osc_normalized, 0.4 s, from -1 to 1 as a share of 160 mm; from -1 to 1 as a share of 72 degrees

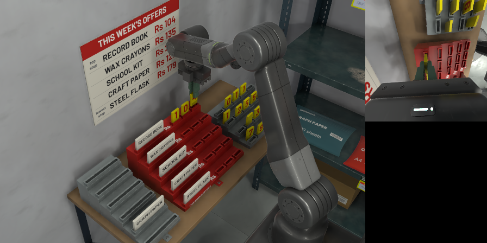R 600 -190 194, 0 0 -100, -100 2 0, 7. Base. Camera -133 760 1129, 48 -58 -67, -77 -64 0

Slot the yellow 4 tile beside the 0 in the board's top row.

[-0.003, -0.001, -0.029, 0.002, -0.003, 0.000, 1.00, 0.000, 0.000, 0.000]
